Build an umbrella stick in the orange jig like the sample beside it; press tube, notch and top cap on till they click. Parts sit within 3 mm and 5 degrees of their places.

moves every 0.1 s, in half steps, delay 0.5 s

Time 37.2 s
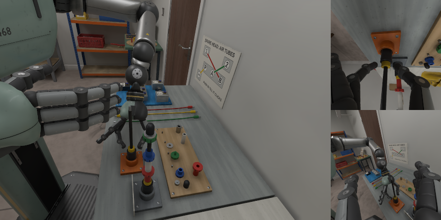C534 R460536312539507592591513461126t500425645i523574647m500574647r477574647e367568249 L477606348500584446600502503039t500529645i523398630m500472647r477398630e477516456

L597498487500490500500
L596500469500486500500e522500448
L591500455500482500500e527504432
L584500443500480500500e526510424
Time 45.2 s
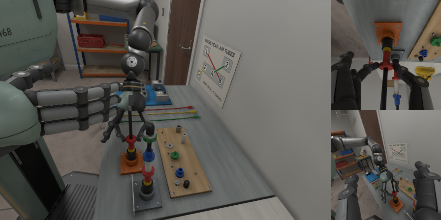C534 R460536312539507592591513461126t500425645i523574647m500574647r477574647e367568249 L476596346505583445599502512031t500526644i523421645m500477646r477421645e477513457

Lt500502500i500488492m500497500r500488492
L499498508i500491493r500491493
L500498522500498500500i500492493r500492493
L509500541500496502500t500498501i500493494m500502501r500493494
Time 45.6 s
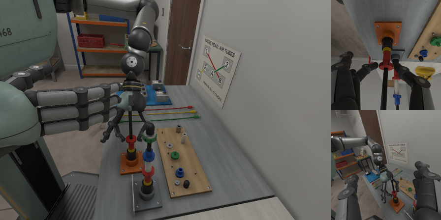C534 R460536312539507592591513461126t500425645i523574647m500574647r477574647e367568249 L476596346505583445599502512039t500530645i523418643m500473646r477418643e477513457

L529500560502492502500t500496500m500504500
L549500568504488502500m500504500
L571502563504482504500t500495500m500505500
L582506552504480504500t500495500m500504500
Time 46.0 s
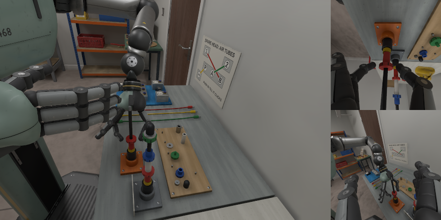C534 R460536312539507592591513461126t500425645i523574647m500574647r477574647e367568249 L476596347505583445599502512046t500533645i523404635m500469646r477404635e477513457

L590506543506478504500t500495500m500504500e498488504
L597508535508478503500t500498500e507488489
L596510529508478503500t500494498i500502502m500510497r500502502e514492477
L594514525506476504500t500499500i500500499m500501500r500500499e516498473
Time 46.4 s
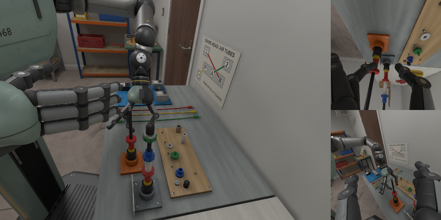C534 R460536312539507592591513461126t500425645i523574647m500574647r477574647e367568249 L485597359508585447598503520040t500530645i523398630m500472646r477398630e472512467

Re502498496 L588518519506478504500t500495499i500501500m500506499r500501500
L571520513504484502500t500501501i500498498m500497502r500498498
L547522508504488502500
L521518506i500496496r500496496
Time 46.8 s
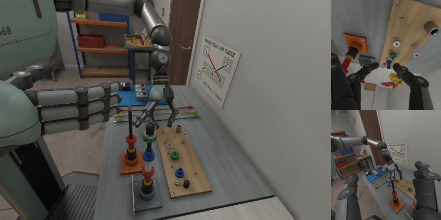C534 R460535312539507592591513461126t500425645i523574647m500574647r477574647e367568249 L505599368513587453593505536031t500525645i523397629m500476646r477397629e471510469

L508508503i500496497r500496497
L500502502500498498500m500499500
hold
Li500499499r500499499
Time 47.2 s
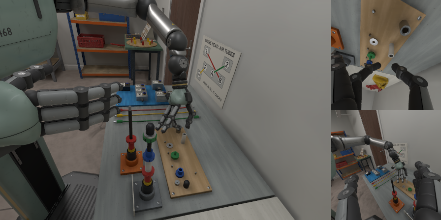C534 R460536312539507592591513461126t500425645i523574647m500574647r477574647e367568249 L523603372517589459587506549025t500523644i523401632m500480646r477401632e475510463

L498502500m500501500
L496514500t500496499i500502502m500506498r500502502
L496524502t500499500i500501500m500501500r500501500
L496528502t500498499m500503499r500501500
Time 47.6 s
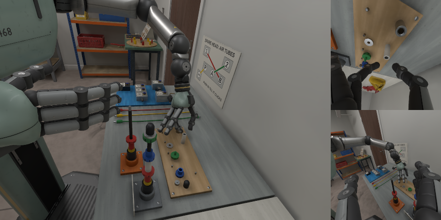C534 R460536312539507592591513461126t500425645i523574647m500574647r477574647e367568249 L525605373518590460586506551028t500524645i523398629m500478647r477398629e475512461

L498526500t500495499i500503503m500508498r500503503
L498520500t500499500i500499499m500501500r500499499
L498512502t500497501m500503501
Lt500497501i500499499m500502502r500499499
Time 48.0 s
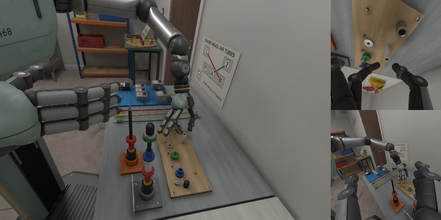C534 R460536312539507592591513461126t500425645i523574647m500574647r477574647e367568249 L525607373518590460586506551025t500523645i523398629m500480646r477398629e475512461

Lm500503501
Lt500495500m500505500
Lt500495500m500506500
Lt500497499i500498498m500506498r500498498
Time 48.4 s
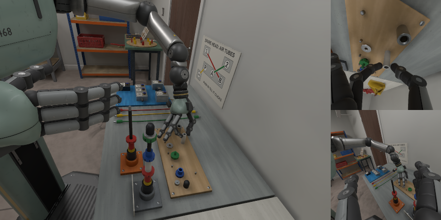C534 R460536312539507592591513461126t500425645i523574647m500574647r477574647e367568249 L525613373518590460586506551018t500520644i523399630m500484645r477399630e476516459

Lt500493497i500501501m500513494r500501501
Lt500488495i500505504m500520490r500505504
Lt500487495i500507506r500507506
L498494500t500486494i500507506m500519491r500507506
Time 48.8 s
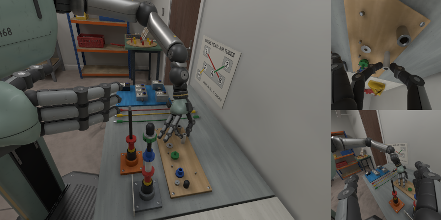C534 R460536312539507592591513461126t500425645i523574647m500574647r477574647e367568249 L525613373518590460586506551014t500517645i523399631m500486647r477399631e475516459

L498480500i500506505r500506505
L498460502i500505504r500505504
L496442500t500487495
L488428495500502500500
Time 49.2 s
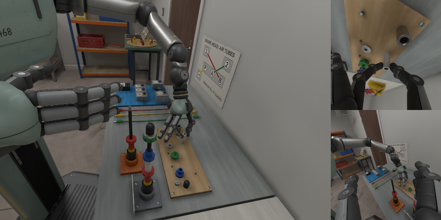C534 R460536312539507592591513461126t500425645i523574647m500574647r477574647e367568249 L525613373518590460586506551011t500517645i523402634m500488646r477402634e475516460

L479416492
L469410484500502500500e499450508
L458408479500504500500e498450502
L452410476500506500500e498452500
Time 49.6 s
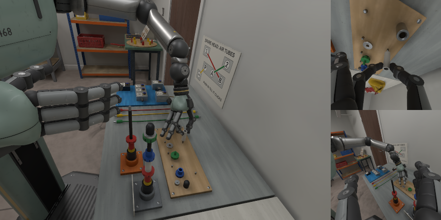C534 R460536312539507592591513461126t500425645i523574647m500574647r477574647e367568249 L525607373518590460586506551010t500516645i523409639m500488646r477409639e475514460

L448418474e498456498
L442420470500504500500
L437426469500506502500
L433428467500508502500
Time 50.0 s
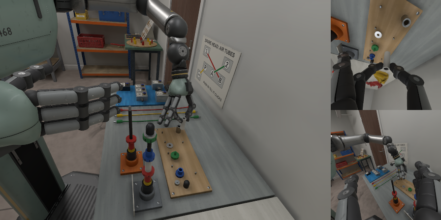C534 R460536312538507592591513461126t500425645i523574647m500574647r477574647e367568249 L520589370518590459587505550010t500516645i523412641m500488646r477412641e475505463

L429434465500508500500
L427438463500506500500
L425442460500506500500
L423450460500508500500e504458468
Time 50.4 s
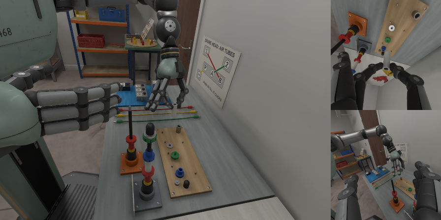C534 R460536312539507592591513461126t500425645i523574647m500574647r477574647e367568249 L508571363517590459588505547010t500516645i523412641m500488646r477412641e474495463

L427462461500506500500
L435476467500506500500
L454492477
L475502488
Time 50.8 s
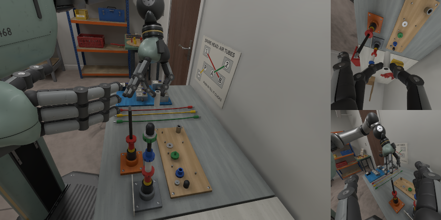C534 R460536312539507592591513461126t500425645i523574647m500574647r477574647e367568249 L493557355515590458590505542010t500516645i523412641m500488646r477412641e474487459

L488504497498502502500
hold
L498498502
hold
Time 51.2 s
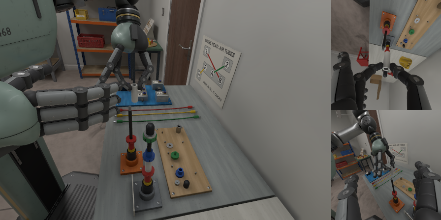C534 R460536312539507592591513461126t500425645i523574647m500574647r477574647e367568249 L478550346513590457592505538010t500516645i523412641m500488646r477412641e475479451

L498502500
L498510502500500498500
L498518502
L498520502
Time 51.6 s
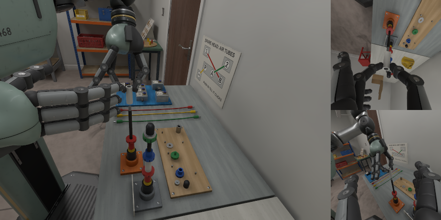C534 R460536312539507592591513461126t500425645i523574647m500574647r477574647e367568249 L476551345512589457593506537010t500516645i523412641m500488646r477412641e476480449

L498518502
L498518502
L498522502
L498530504
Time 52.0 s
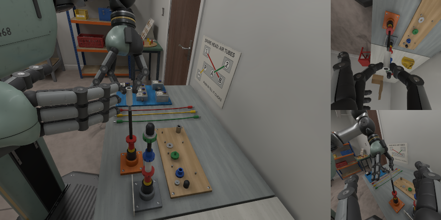C534 R460536312539507592591513461126t500425645i523574647m500574647r477574647e367568249 L476552345512589457593505537010t500516645i523412641m500488646r477412641e476480449

L498540504
L498554502
L498564502e509538491
L498568502e508536495
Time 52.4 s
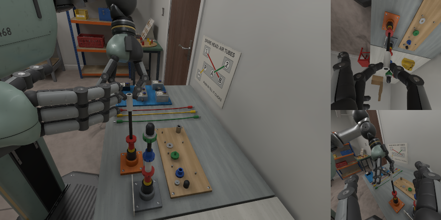C534 R460536312539507592591513461126t500425645i523574647m500574647r477574647e367568249 L476557345512589457593505537010t500516645i523412641m500488646r477412641e477483448

L498562502e506538494
L496552502e506540494
L498538502e504528496
L498528502e502520498
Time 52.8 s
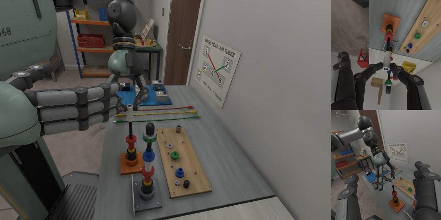C534 R460536312539507592591513461126t500425645i523574647m500574647r477574647e367568249 L476568345512589457593505537010t500516645i523412641m500488646r477412641e479489448

L498520504t500492497i500499500m500512495r500499500e500516502
L498508502t500499499m500502499e500508502
Lt500501500m500499500e500504500
hold
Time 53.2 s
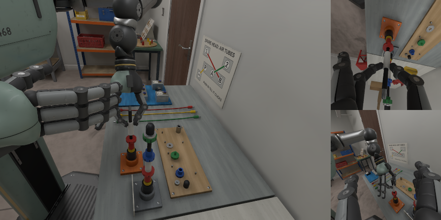C534 R460535312539507592591513461126t500425645i523574647m500574647r477574647e367568249 L476580345512589457593505537010t500516645i523412641m500488646r477412641e480497447

Lt500501500i500502501r500502501
L498498502t500501500m500500499
Lt500504500i500502502m500497500r500502502
Lt500509500i500494496m500490500r500494496
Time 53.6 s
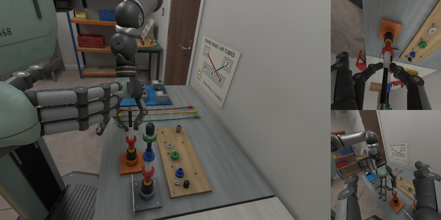C534 R460535312539507592591513461126t500425645i523574647m500574647r477574647e367568249 L476584345513589457593505537013t500517645i523412641m500487647r477412641e481500447

Lt500508500i500488492r500488492
Lt500504500i500487490m500494500r500490493
Lr500491493
L499498508t500499500i500494495r500494494
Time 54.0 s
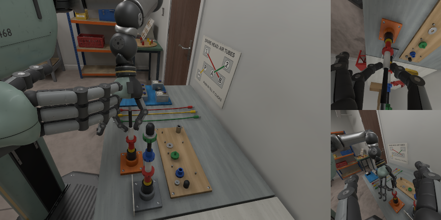C534 R460536312539507592591513461126t500425645i523574647m500574647r477574647e367568249 L476584345513589457593505537015t500519645i523413641m500485647r477413641e481501446

L498500522
L503502540500504500500i500498498r500496496
L527508560500512500500i500499499r500496496
L551516568500518500500r500496496
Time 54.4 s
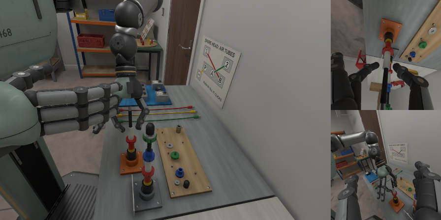C534 R460536312539507592591513461126t500425645i523574647m500574647r477574647e367568249 L476584345513589457593505537031t500525645i523402634m500477647r477403634e481501446

L575522562500520500500
L588526545500522500500e486506529
L596532519500520500500e503506492
L596534493500516500500e519512462
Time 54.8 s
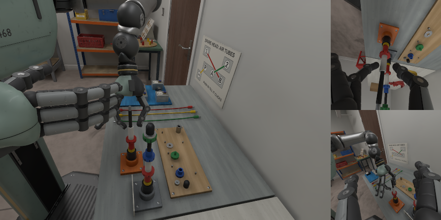C534 R460536312539507592591513461126t500425645i523574647m500574647r477574647e367568249 L477585351512589457594505535030t500525645i523398630m500477647r477402633e479501451

L586540465500514500500r500496496e529520434
L574540444500510498500
L557540427
L542540421500502498500
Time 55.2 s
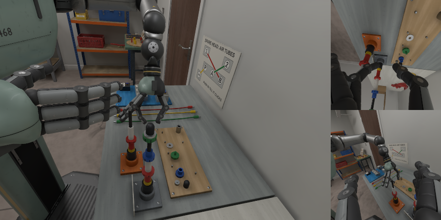C534 R460535312539507592591513461126t500425645i523574647m500574647r477574647e367568249 L494590362504589455598505520030t500525645i523398629m500477647r477402633e474504464

L530542419r500496496
L519542428
L508534453
L502524476500500500500
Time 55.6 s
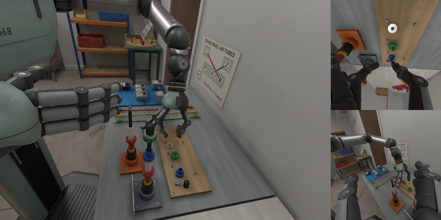C534 R461536312539507592591513461126t500425645i523574647m500574647r477574647e367568249 L513599353500589455599506511030t500525645i523398629m500477647r477403634e479507451

L500510494r500496497
L498502500
hold
Lr500496496
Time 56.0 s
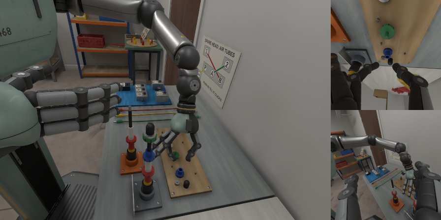C534 R460536312539507592591513461126t500425645i523574647m500574647r477574647e367568249 L519608337499589455599505510030t500525645i523398629m500477647r477403634e483514431

L498500502m500501500
L498510502t500496499i500501501m500507498r500498498
L498520502t500498500i500500499m500502500r500497497
L498524502t500495499i500501501m500507498r500497497
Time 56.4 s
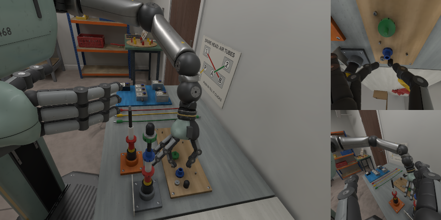C534 R460536312539507592591513461126t500425645i523574647m500574647r477574647e367568249 L519611335499590455599506510030t500525645i523398629m500477647r477401633e483516426

L498524502t500501500m500499501
L498518502t500497500i500499499m500502500r500496496
L498512502t500496500m500503501
Li500499499
Lt500496500m500504500
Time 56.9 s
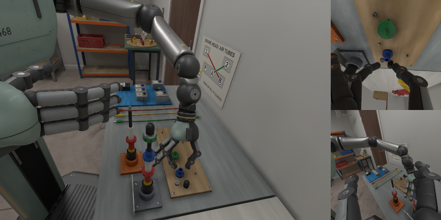C534 R460536312539507592591513461126t500425645i523574647m500574647r477574647e367568249 L519613335499590455599506510025t500523645i523398630m500480646r477401633e483518426

Lt500496500m500505500
Lt500496500m500505500
Lt500497499i500502501m500506498r500496496
Lt500493497i500506505m500513494r500499499
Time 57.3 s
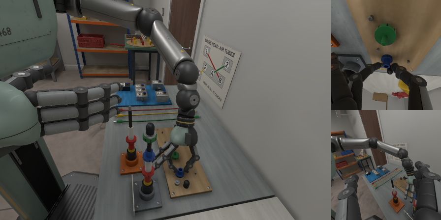C534 R460536312539507592591513461126t500425645i523574647m500574647r477574647e367568249 L519618335499590455599506510020t500521645i523398629m500482646r477402633e482521425

Lt500489495i500506505m500519491r500502502
Li500506505r500505504
L498494502t500487495i500506505m500518492r500505504
L498480502i500507505r500505504
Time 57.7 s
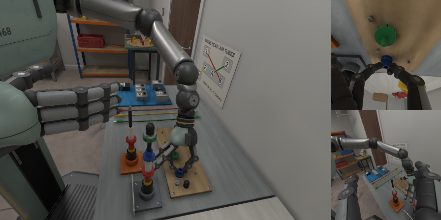C534 R460536312539507592591513461126t500425645i523574647m500574647r477574647e367568249 L519618335499590455599506510014t500517645i523397629m500485647r477402633e482521425

L498462502i500507504
L498444502i500507504r500503502e505462508
L496428504500498498500i500507504
L493412509500496500500i500507504
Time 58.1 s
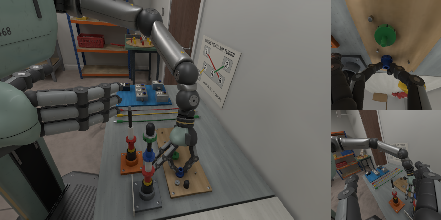C534 R460536312539507592591513461126t500425645i523574647m500574647r477574647e367568249 L519618335499590455599506510012t500517644i523403633m500487646r477405636e482521425

L489400511500494500500i500506503r500502501
L487398511500492500500i500506503
L481400511500490500500i500505503r500502501
L475402510500488500500r500503502
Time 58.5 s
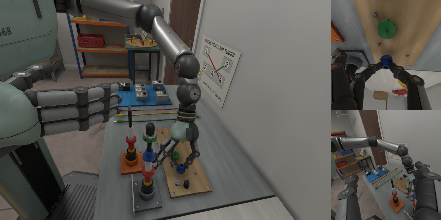C534 R460536312539507592591513461126t500425645i523574647m500574647r477574647e367568249 L519611335500589455599505510012t500516644i523411639m500487646r477410639e483516426

L467402511500486500500e492446527
L455408509500486500500
L443412510500486500500
L431424511500486500500r500499499
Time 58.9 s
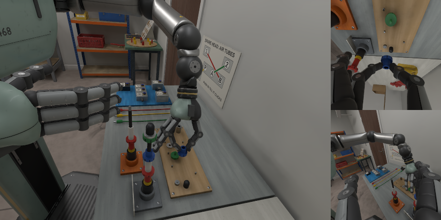C534 R460536312539507592591513461126t500425645i523574647m500574647r477574647e367568249 L518590337502589455599505515012t500516644i523418643m500487646r477412641e483505433

L419440512500486500500
L409456515500488500500
L405470519500492500500r500502501e489472517
L409484523500494502500
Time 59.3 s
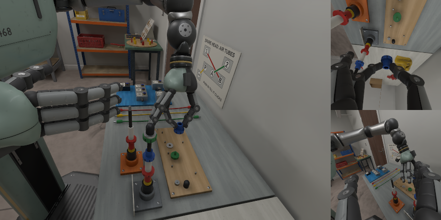C534 R460536312538507592591513461126t500425645i523574647m500574647r477574647e367568249 L511569338508589456597504525012t500516644i523422645m500487646r477415642e481494440

L421496522500496502500r500504502
L445508516
L469510510
L486506507r500502501
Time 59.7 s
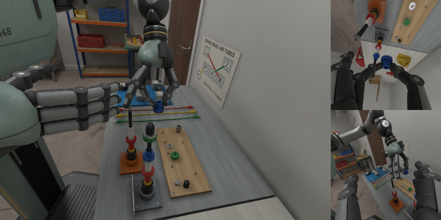C534 R460536312538507592591513461126t500425645i523574647m500574647r477574647e367568249 L494556341513589457594504535012t500516644i523422645m500487646r477414642e479487445

L496502504
L498500502
hold
L498500502
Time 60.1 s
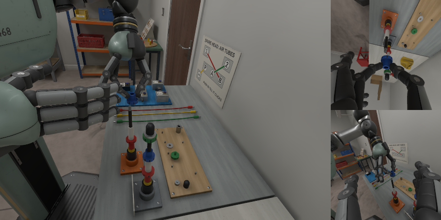C534 R460536312539507592591513461126t500425645i523574647m500574647r477574647e367568249 L477555344514589457592504538012t500516644i523422645m500487646r477418643e478484448

L500508502
L500516504498500502500
L500518504
L500516504
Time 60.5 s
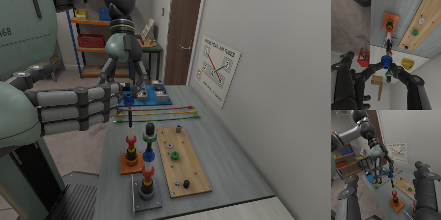C534 R460536312539507592591513461126t500425645i523574647m500574647r477574647e367568249 L476556345513589457592504538012t500516644i523422645m500487646r477419644e478484448

L498516502
L496518500
L496520500
L498526502
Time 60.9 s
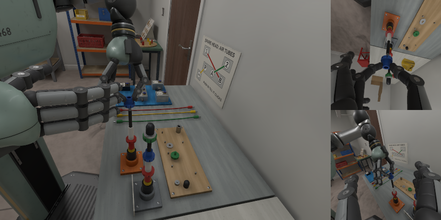C534 R460536312539507592591513461126t500425645i523574647m500574647r477574647e367568249 L476558345513589457592505538012t500516644i523422645m500487646r477419644e478486448

L500540504
L498548504
L498544502
L498534502e502516498
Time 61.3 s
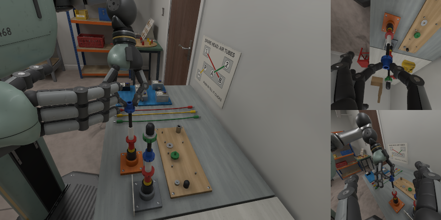C534 R460536312539507592591513461126t500425645i523574647m500574647r477574647e367568249 L476562345512589457592506538012t500516644i523422645m500487646r477419644e479489448

L498524502e502512496
L496516502t500492497m500512495r500501500e502512496
L498508502t500498499m500503499r500501500
L498504502t500501500m500499500r500499500
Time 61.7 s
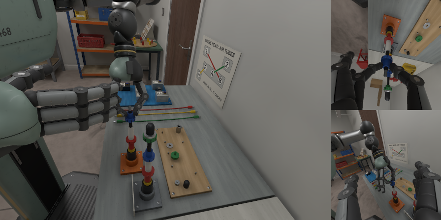C534 R460536312539507592591513461126t500425645i523574647m500574647r477574647e367568249 L476571345512589457592505538012t500516644i523422645m500487646r477419644e480495448

Lr500499500
Lt500501500
Lt500501500m500499500
Lt500504500m500497500
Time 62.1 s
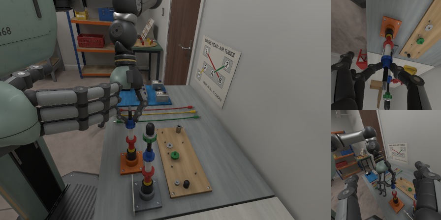C534 R460536312539507592591513461126t500425645i523574647m500574647r477574647e367567249 L476577345513589457592505538012t500516644i523422645m500487646r477420644e480498448

Lt500508500i500490495m500491500r500491495
Li500486492m500493500r500485490
Lt500504500i500486492r500485490
Li500487491
Lt500503502i500489492m500496501r500495496
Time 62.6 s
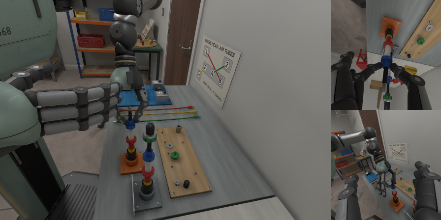C534 R460536312539507592591513461126t500425645i523574647m500574647r477574647e367567249 L476577345513589457592505538016t500518644i523422645m500485647r477419644e480499448

Lt500516505m500483504r500496497
Lt500531505i500495496m500466504r500496496
Lt500543500i500497497m500457499r500496496
Lt500538496m500464496r500497497
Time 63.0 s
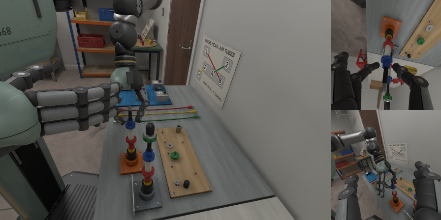C534 R460536312539507592591513461126t500425645i523574647m500574647r477574647e367567249 L476577345513589457592505538030t500525645i523410639m500477647r477407637e480499448

Lt500526495
Li500497497
hold
Lt500502499i500497497m500500499
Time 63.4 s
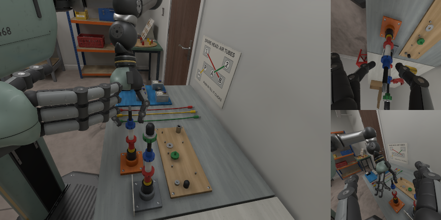C534 R460536312539507592591513461126t500425645i523574647m500574647r477574647e367567249 L476577345513589457592505538058t500537649i523399631m500462651r477401632e480499448

L499498512t500497499m500504499
L498498528t500494500m500507500
L505498544t500491499m500509500
L518498553t500490499i500497497m500510500
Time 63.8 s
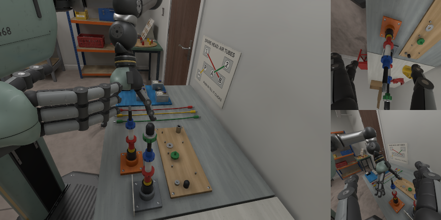C534 R460536312539507592591513461126t500425645i523574647m500574647r477574647e367567249 L476577345513589457592505538126t500573646i523400632m500427647r477398629e480499448

L530498554t500491500m500511500
L538498551500498500500t500492500m500511500
L542500545t500493500m500511500
L547504543t500494500m500511500
